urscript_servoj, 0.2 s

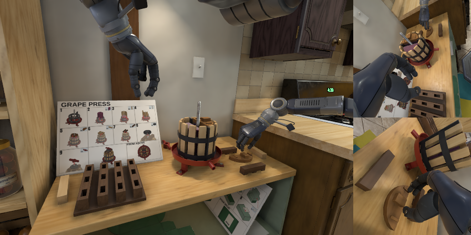R joints 77 44 -104 89 77 -53 -86, 433 -180 68, 31 -1 -95, 3 100 0, 34, tips 15 22 124, 23 71 125, 6 71 125, -10 41 66, -21 39 60. L joints 106 88 -82 113 120 -76 -54, 317 330 343, 0 0 -100, -51 86 0, 22, tips 15 -28 125, 24 -65 125, 7 -65 126, -10 -40 66, -22 -39 60. Torso joints 661. Base. Camera -131 421 383, 90 -38 -23, -38 -92 4
servoj([1.3387, 0.7649, -1.8138, 1.5558, 1.3398, -0.9229, -1.4962]) # right
rq_move(165) # right
set_thumb([0.015, 0.022, 0.124]) # right
set_index([0.023, 0.071, 0.125]) # right
set_middle([0.006, 0.071, 0.125]) # right
set_ring([-0.010, 0.041, 0.066]) # right
set_little([-0.021, 0.039, 0.060]) # right
servoj([1.8448, 1.5291, -1.4258, 1.9790, 2.0995, -1.3205, -0.9361]) # left
rq_move(196) # left
set_thumb([0.015, -0.028, 0.125]) # left
set_index([0.024, -0.065, 0.125]) # left
set_middle([0.007, -0.065, 0.126]) # left
set_ring([-0.010, -0.040, 0.066]) # left
set_little([-0.022, -0.039, 0.060]) # left
set_torso([0.661])
set_base([0.000, 0.000, 0.0000])

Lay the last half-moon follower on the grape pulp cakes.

servoj([1.3294, 0.7377, -1.8377, 1.4881, 1.3549, -0.8816, -1.5569]) # right
rq_move(164) # right
set_middle([0.006, 0.072, 0.126]) # right
set_index([0.024, -0.066, 0.126]) # left
set_middle([0.007, -0.066, 0.126]) # left
set_ring([-0.010, -0.040, 0.065]) # left
set_little([-0.021, -0.039, 0.059]) # left
set_base([0.000, 0.000, 0.0004])
